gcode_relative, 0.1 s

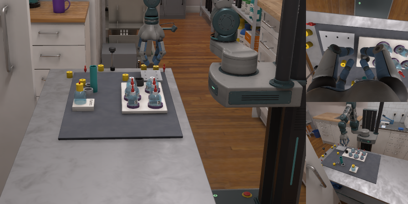R 392 -184 121, 0 2 -100, 65 76 1, 33, tips 0 -26 157, 26 0 157, 0 26 157, -26 0 158. Camera 539 1809 743, -7 -92 -38, -100 7 2

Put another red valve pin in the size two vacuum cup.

G91 G1 X-10.1 Y-22.4 Z-5.2 A-0.3 B-0.4 C0.1 S32.8
